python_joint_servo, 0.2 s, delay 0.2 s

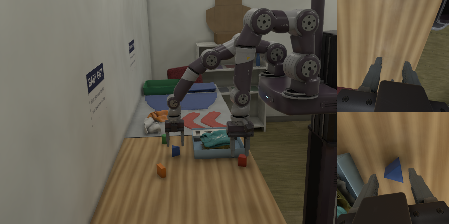R joints -2 70 31 43 0 36 -85, 548 -171 67, 0 0 -100, 100 -4 0, 63. L joints 11 3 69 100 -3 6 -98, 297 235 183, 0 1 -100, -100 1 0, 43. Torso joints 827. Base. Camera 521 1456 734, 3 -96 -29, -100 -2 -5
right.servo_j([-0.039, 1.225, 0.540, 0.748, -0.007, 0.625, -1.484])
right.gripper.move(0.063)
left.servo_j([0.187, 0.061, 1.212, 1.752, -0.056, 0.109, -1.710])
left.gripper.move(0.043)
torso.move(0.827)
base.move(0.000, 0.000, 0.000)

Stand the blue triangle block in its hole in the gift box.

right.servo_j([-0.039, 1.288, 0.521, 0.710, -0.007, 0.616, -1.483])
left.servo_j([0.185, 0.058, 1.216, 1.747, -0.074, 0.113, -1.690])
